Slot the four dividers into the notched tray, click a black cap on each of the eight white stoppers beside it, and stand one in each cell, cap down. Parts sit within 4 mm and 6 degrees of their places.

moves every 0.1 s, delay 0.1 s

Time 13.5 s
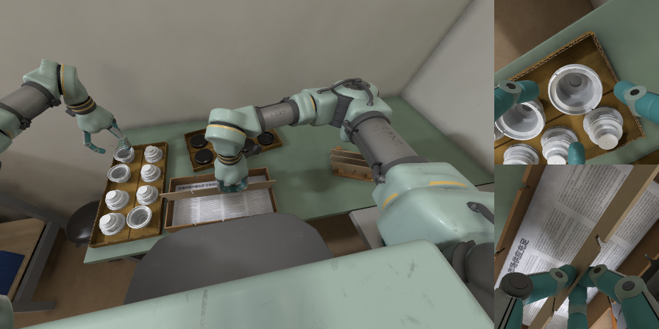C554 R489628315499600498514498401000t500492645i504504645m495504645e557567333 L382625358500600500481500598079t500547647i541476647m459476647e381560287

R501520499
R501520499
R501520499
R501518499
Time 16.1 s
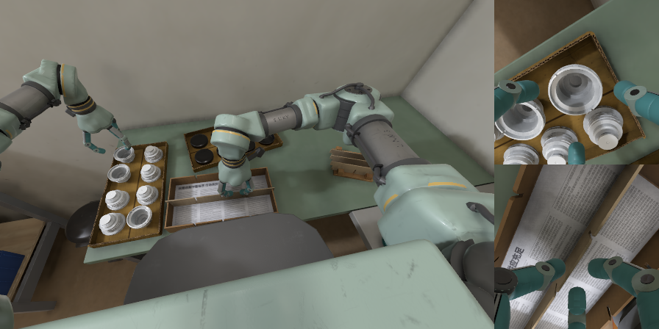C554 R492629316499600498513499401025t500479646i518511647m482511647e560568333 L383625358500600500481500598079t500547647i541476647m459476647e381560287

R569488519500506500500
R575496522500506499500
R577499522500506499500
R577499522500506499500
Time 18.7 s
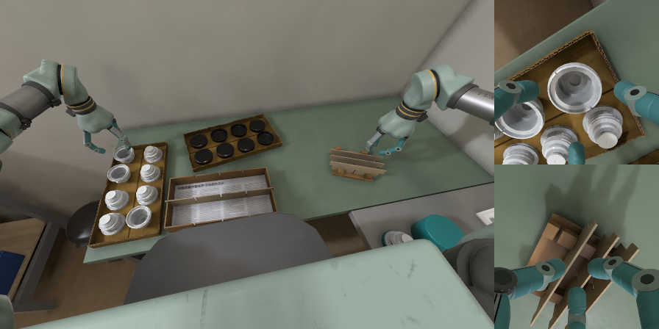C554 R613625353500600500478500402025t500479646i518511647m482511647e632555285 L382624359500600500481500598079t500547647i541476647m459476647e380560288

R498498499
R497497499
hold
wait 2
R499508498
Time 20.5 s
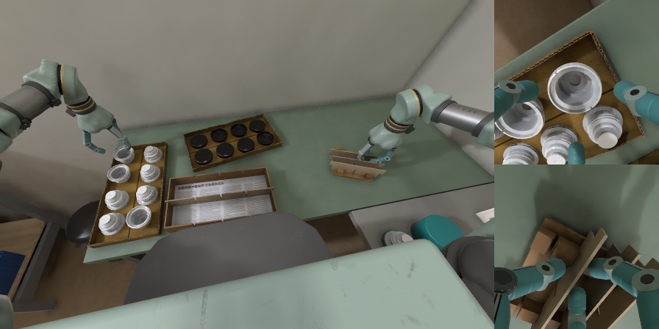C554 R612638353500600500477500403025t500479646i518511647m482511647e631559287 L382624359500600500481500598079t500547647i541476647m459476647e380560288

Rt500504500i495497500m504497500
Rt500504501i495497500m504497500
Rt500504501i495497500m504497500
Rt500505500i495497500m505497500
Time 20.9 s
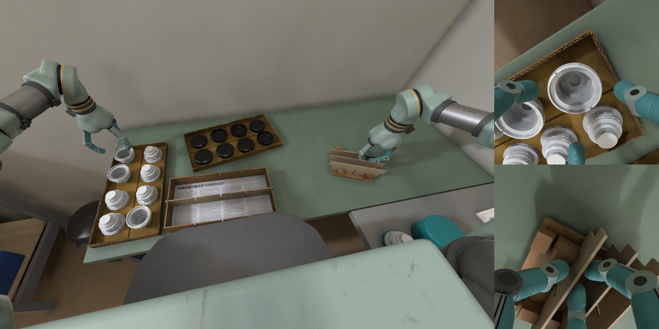C554 R612638353500600500477500403015t500484647i512507647m487508647e631559287 L382624359500600500481500598079t500547647i541476647m459476647e380560288

Rt500506500i495497500m505497500
Rt500506500i495497500m505497500
Rt500506500i495497500m505497500
Rt500500499i499499499m505497499
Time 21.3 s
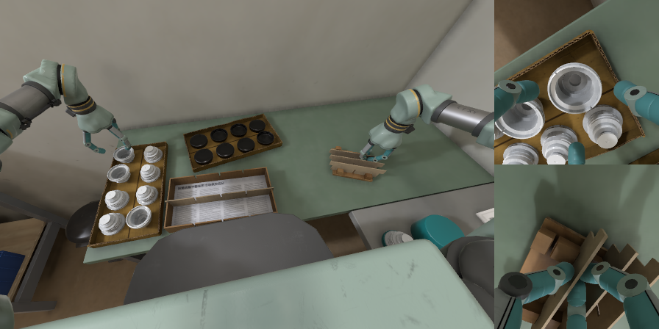C554 R612638353500600500477500403004t500489648i508505648m491505648e631559287 L382624359500600500481500598079t500547647i541476647m459476647e380560288

Rt500508496i490493494m509494495
Rt500522486i474484479m524485480
Rt500534475i463478462m535479463
Rt500536471i462477456m537477457
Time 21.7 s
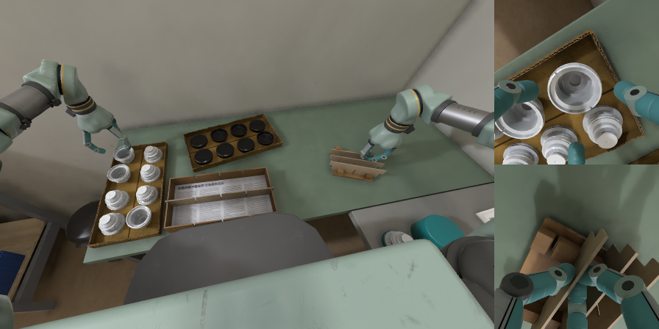C554 R612638353500600500477500403000t500491647i505504646m494504646e631559287 L382624359500600500481500598079t500547647i541476647m459476647e380560288

Rt500534473i462477456
R499496499m537478458
R499483499
R497467498500499500500
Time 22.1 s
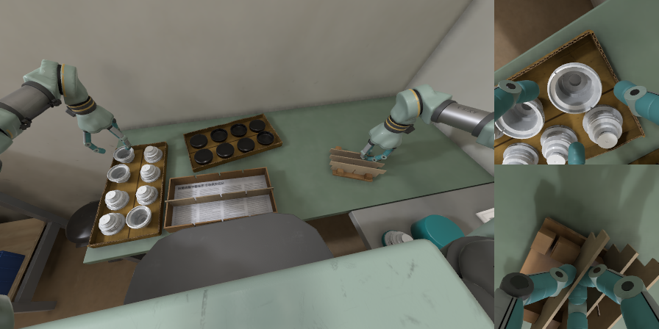C554 R612637353500600500477500403000t500492646i504504646m495504646e631559287 L382624358500600500481500598079t500547647i541476647m459476647e380560288

R489450496500496500500
R476442494500491500500e501482501
R455453490500484500500e497485509
R438471487500478500500e491490517
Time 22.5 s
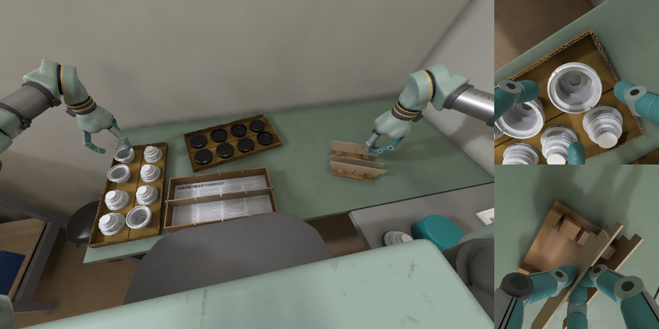C554 R606621352500600500485500401000t500492646i504504646m495504646e632554286 L382624359500600500481500598079t500547647i541476647m459476647e380560288

R425488484500474500500
R421495483500473500500
R420497483500472500500
R420498482499472500500
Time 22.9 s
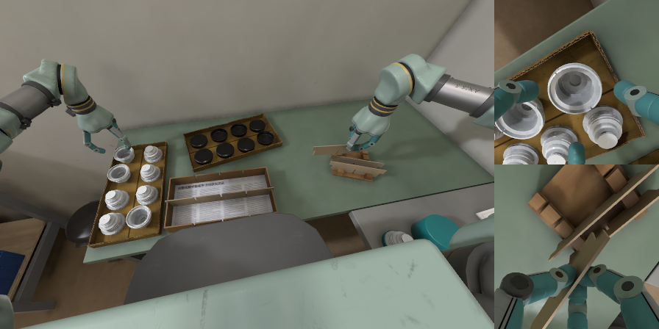C554 R585618347500600500511500401000t500492646i504504646m495504646e629553291 L382624359500600500481500598079t500547647i541476647m459476647e380560288

R420498482499471500500
R419499482499471500500
R419499482500471501500
R419499482500472501500
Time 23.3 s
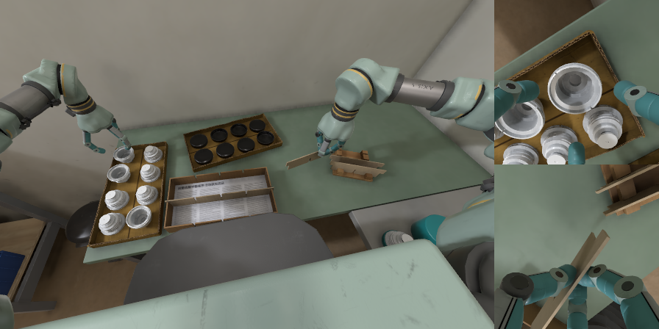C554 R558618342501600500543499410000t500492646i504504646m495504646e620553304 L382624359500600500481500598079t500547647i541476647m459476647e380560288

R420499482500472501500e443497547
R420498482500472500500e437496546
R420498482500471500500
R420498482500471500500
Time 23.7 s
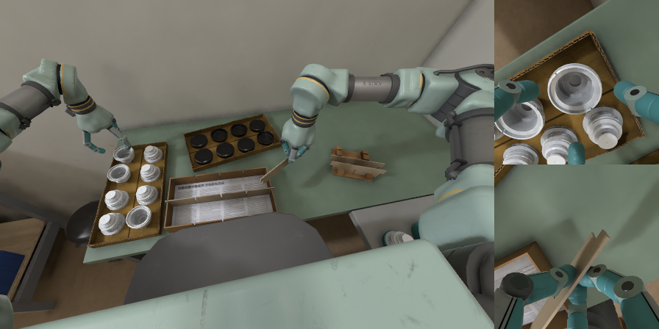C554 R532617337501600500569499428000t500492646i504504646m495504646e602552319 L382624358500600500481500598079t500547647i541476647m459476647e380560287

R421499482500471501500
R421499482500472501500
R421499482500472501500
R420499483500472500500
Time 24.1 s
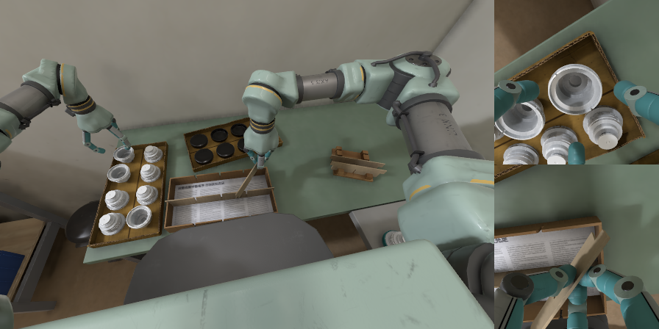C554 R506617331501600500589499454000t500492646i504504646m495504646e578552330 L382624358500600500481500598079t500547647i541476647m459476647e381559287

R420499483500472500500
R421499483500471500500
R422499482500471501500
R424502483500472501500
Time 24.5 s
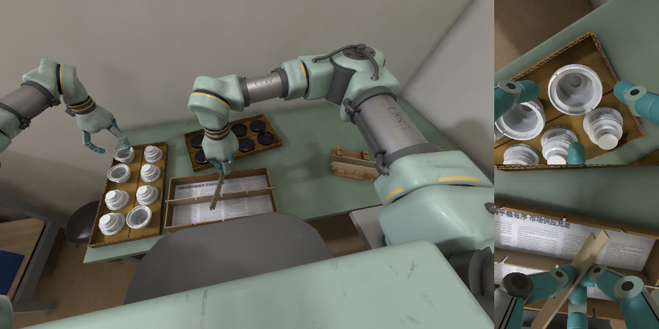C554 R476618326502600500599498489000t500492646i504504646m495504646e544550334 L382624358500600500481500598079t500547647i541476647m459476647e381559287

R437509485500477501500
R453516488500483501500
R473514493500490501500
R488508496
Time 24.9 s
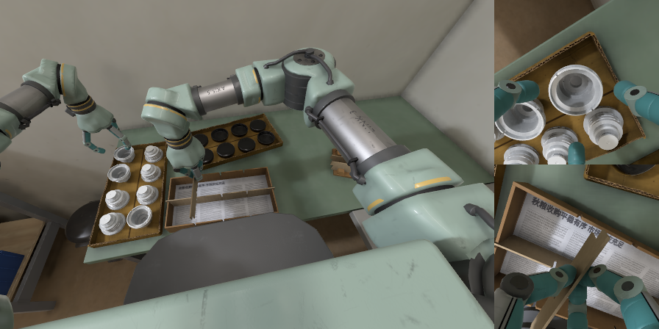C554 R458622322501600500599499512000t500492646i504504646m495504646e527551331 L383624358500600500481500598079t500547647i541476647m459476647e381559287

hold
hold
hold
hold
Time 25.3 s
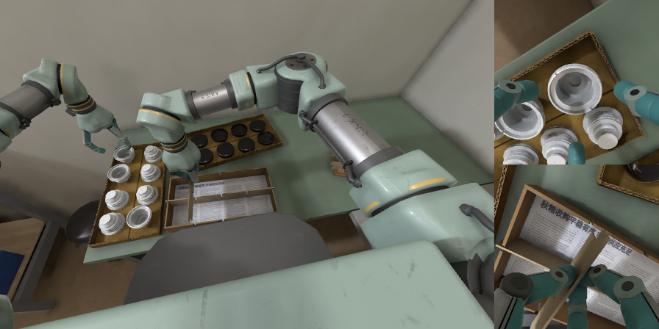C554 R457623322501600500599499513000t500492646i504504646m495504646e525552330 L383624358500600500481500598079t500547647i541476647m459476647e381559287

hold
hold
R503499499
R504499499
hold
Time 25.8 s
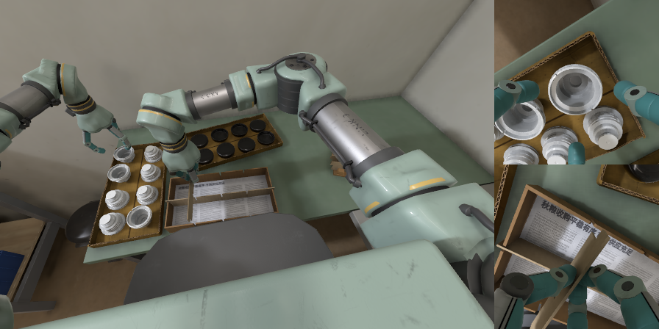C554 R457623322501600500599499513000t500492646i504504646m495504646e526552331 L383624358500600500481500598079t500547647i541476647m459476647e381559287

hold
hold
R500506500500499500500
R499513501501499499500
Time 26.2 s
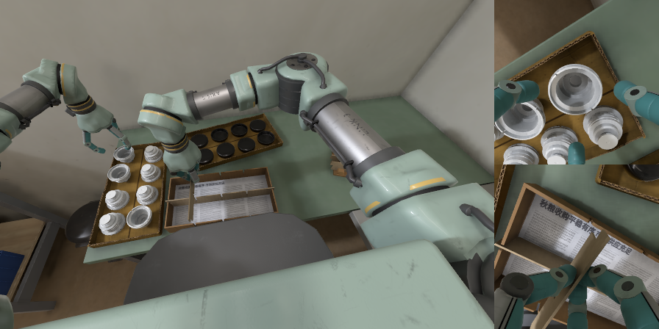C554 R457623322501600500599499513000t500492646i504504646m495504646e526552331 L383624358500600500481500598079t500547647i541476647m459476647e381559287

R499519501
R500520500
R501520499500499500500e497520498
R502520499e500518499
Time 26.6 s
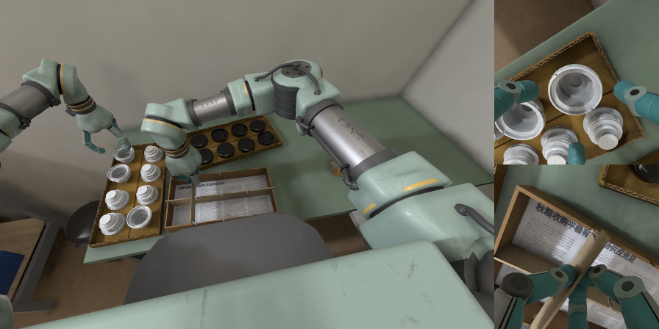C554 R457629322502600501599498514000t500492646i504504646m495504646e525555330 L383624358500600500481500598079t500547647i541476647m459476647e381559287

R502520499e498520498
R502521499e498517498
R501519499
R501518499
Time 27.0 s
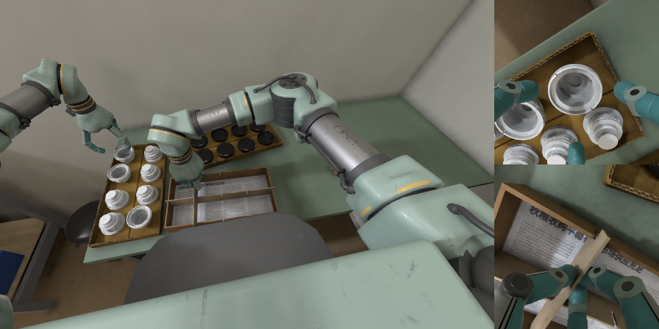C554 R457636322502600500599498515000t500492646i504504646m495504646e525561330 L383624358500600500481500598079t500547647i541476647m459476647e381560287

R501513499
hold
hold
R502502499
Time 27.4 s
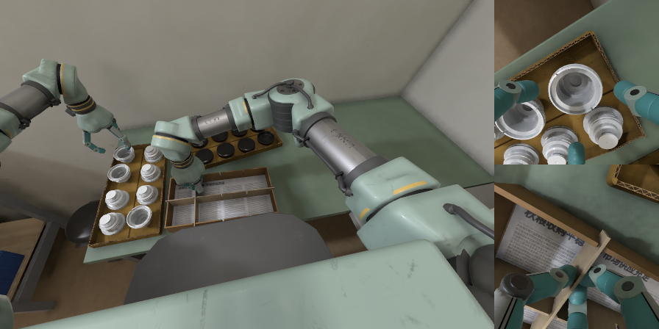C554 R457639322501600500599499515000t500492646i504504646m495504646e524564330 L383624358500600500481500598079t500547647i541476647m459476647e381559288

hold
hold
Rt500518489i477486482m522486482
Rt500499500i499500500m501500500
Rt500499500i501501500m499501500
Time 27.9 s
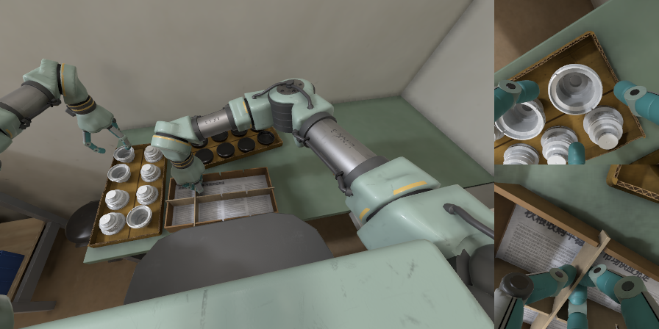C554 R457639322501600501599499515000t500492646i505504646m495504646e524564330 L383624359500600500481500598079t500547647i541476647m459476647e381560288

Rt500498500i502501500m498501500
Rt500497499i502501499m498501499
Rt500492500i508503500m493503500
Rt500488500i510504500m491504500
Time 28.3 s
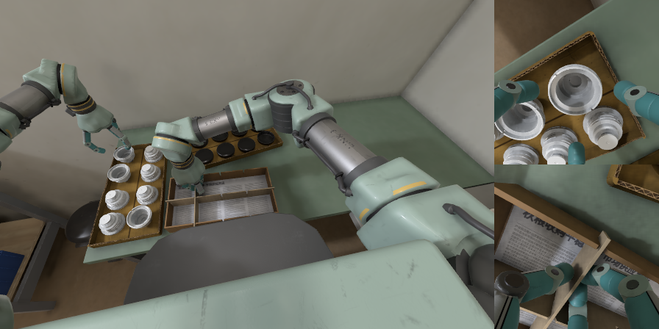C554 R457640322502600500599498515008t500486646i509507646m491507646e524564329 L383624358500600500481500598079t500547647i541476647m459476647e381559287

Rt500493501
Ri505502500
Ri503501500m497501500
R501491499t500501500
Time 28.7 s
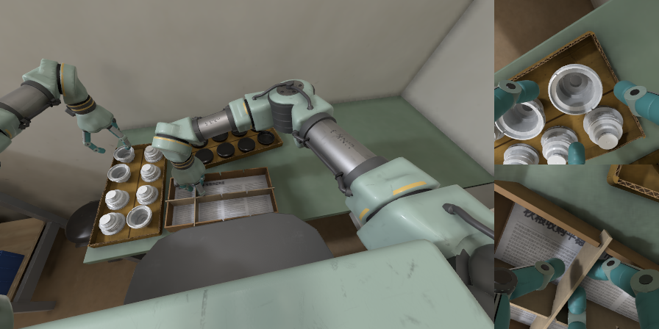C554 R457640322502600500599498515023t500479647i516510646m484510646e524564329 L383624358500600500481500598079t500547647i541476647m459476647e381559287

R501478499m498500501
R506463500500499500500i502500501
R515451502500497500500
R532455504500492500500
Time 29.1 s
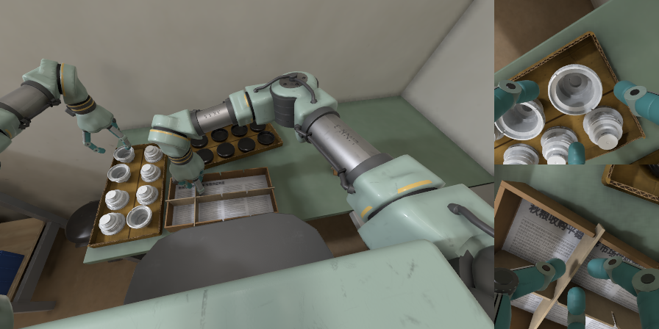C554 R458633322502600500599498515025t500480647i518510647m482510647e525561330 L383624358500600500481500598079t500547647i541476647m459476647e381559287

R551469507500487500500i499500500
R566486510500483500500m501500500
R574495511499482500500e569492508
R576499511499481500500e574496504
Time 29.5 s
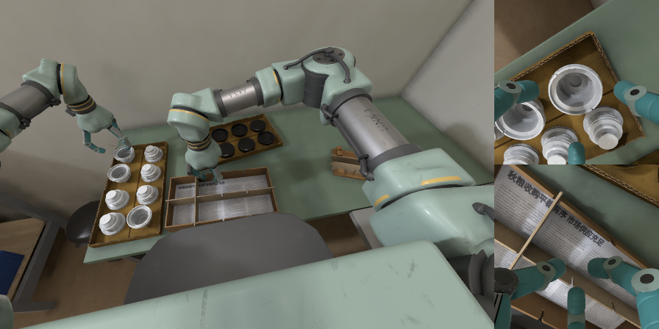C554 R474624325501600501596499529025t500480647i518510647m482510647e539551334 L383624358500600500481500598079t500547647i541476647m459476647e381559287

R576499511499481500500 Le504503504
R575499511500480500500
R575500511500480500500
R576500511500481499500
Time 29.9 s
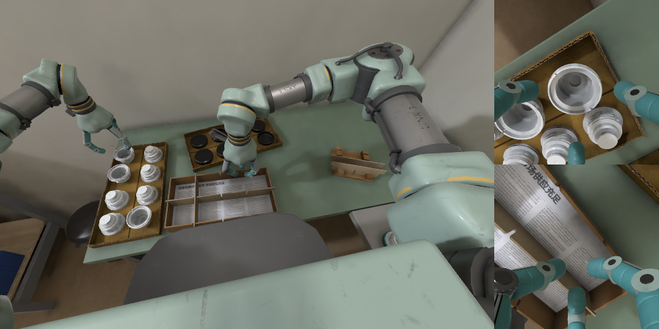C554 R498624329501600501587499549024t500480647i518510647m482510647e563549334 L382624358500600500481500598079t500547647i541476647m459476647e381560287

R576499511499481500500
R576499511499481500500 L501498499
R576499511499481500500
R576499511500481499500
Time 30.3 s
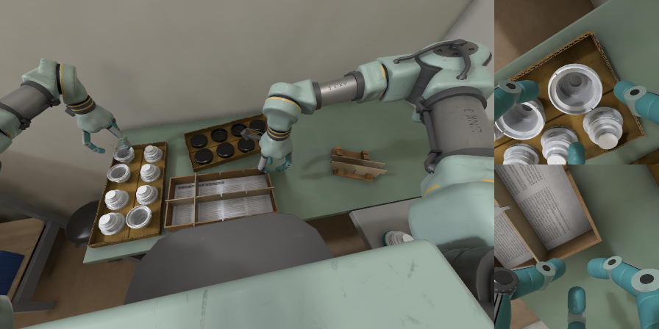C554 R526624334500600500572500569024t500480647i518510647m482510647e593545324 L382624358500600500481500598079t500547647i541476647m459476647e381560287

R575500511500480499500
R575500511500480500500
R575500511500480500500
R575499511500481500500
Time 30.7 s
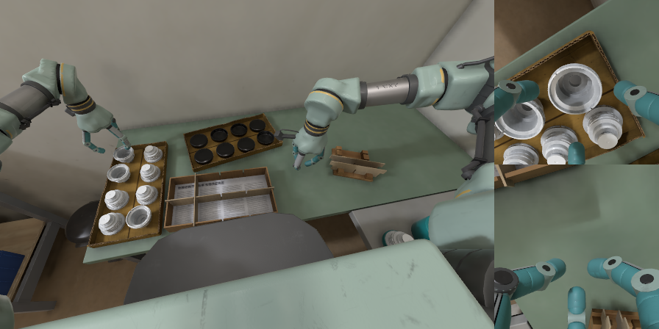C554 R547624337500600500557500582024t500480647i518510647m482510647e608544315 L382624358500600500481500598079t500547647i541476647m459476647e381560287

R575499511500481500500
R574499511500481499500
R573500511500481499500e529500463
R565499510500482499500
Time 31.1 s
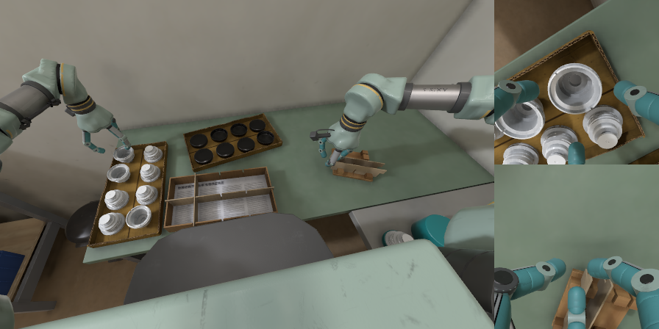C554 R572624341500600500539500592024t500480647i518510647m482510647e623544300 L382624359500600500481500598079t500547647i541476647m459476647e380560288

R553499507500485500500
R536499504500490500500
R520499502
hold
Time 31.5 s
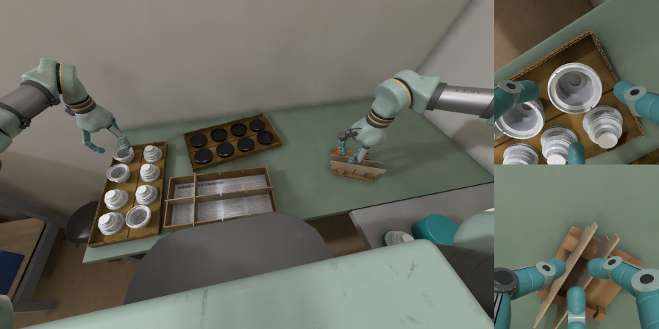C554 R588624344499600500524500597024t500480647i517510647m482510647e629544290 L382624359500600500481500598079t500547647i541476647m459476647e380560288

hold
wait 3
R499498499
R498498499
hold
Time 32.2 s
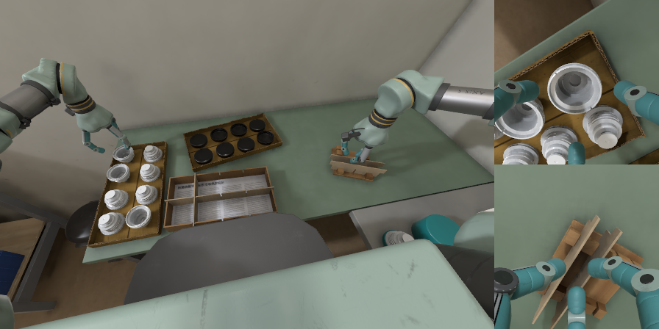C554 R590624344500600500523500597024t500480647i517510647m482510647e630545289 L382624359500600500481500598079t500547647i541476647m459476647e380560288

hold
hold
hold
R499508499
R498517499500499500500
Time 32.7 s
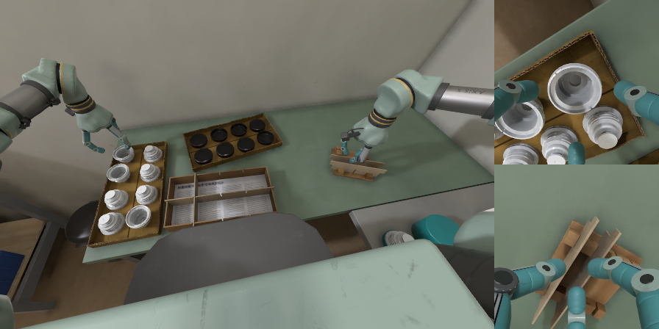C554 R589624344500600500523500597024t500480647i517510647m482510647e630545290 L382624359500600500481500598079t500547647i541476647m459476647e380560288

R498525499
R499526499
R499524499
R500520499
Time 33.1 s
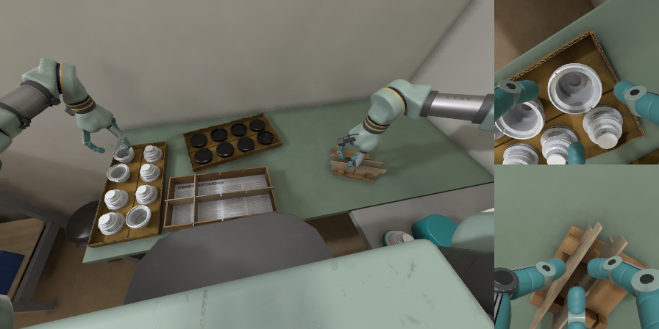C554 R589631344500600500522500598024t500480647i517510647m482510647e629547291 L382624359500600500481500598079t500547647i541476647m459476647e380560288

R500512499
hold
hold
R499499498
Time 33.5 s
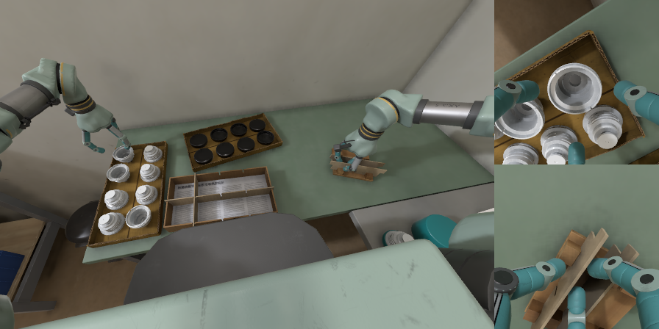C554 R589637344500600500522500598024t500480647i517510647m482510647e628548293 L382624359500600500481500598079t500547647i541476647m459476647e380560288

hold
hold
Rt500504500i496497500m504497500
Rt500505500i495497500m505497500
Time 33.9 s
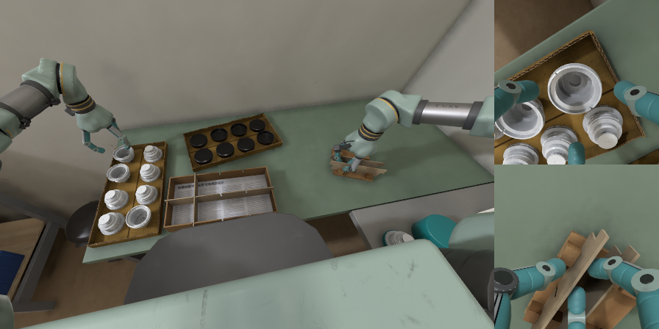C554 R589637344500600500522500598023t500481647i517510647m483510647e628549293 L382624359500600500481500598079t500547647i541476647m459476647e380560288

Rt500505500i495497500m505497500
Rt500505500i495497500m505497500
Rt500505500i495497500m505497500
Rt500505500i495497499m505497499
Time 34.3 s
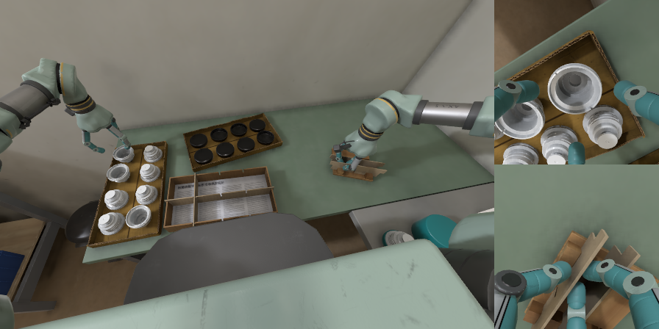C554 R589637344500600500522500598009t500487647i511506647m489506647e628549293 L382624359500600500481500598079t500547647i541476647m459476647e380560288

Rt500505500i495497499m506497499
Rt500500499i495497500m501499500
Rt500499499i495497499
Rt500509496i491494494m510494494
